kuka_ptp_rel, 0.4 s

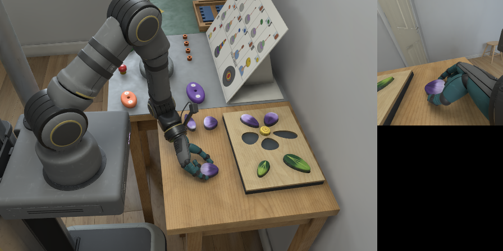R joints -34 46 7 128 103 -69 62, 386 33 13, 77 -27 -57, -33 -95 0, 26, tips 13 13 104, 13 65 106, 6 37 62. Torso joints 537. Base. Camera 314 -514 778, 3 68 -73, 100 -4 0

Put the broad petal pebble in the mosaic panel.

PTP_REL {A1 0.27, A2 -6.94, A3 0.25, A4 0.20, A5 -2.64, A6 -0.07, A7 -7.93}
GRIP(10.0)
SET_thumb({thumb_x 0.1, thumb_y 4.3, thumb_z -0.7})
SET_index({index_x 0.3, index_y -5.0, index_z -0.8})
SET_middle({middle_x 0.0, middle_y 0.1, middle_z -3.0})
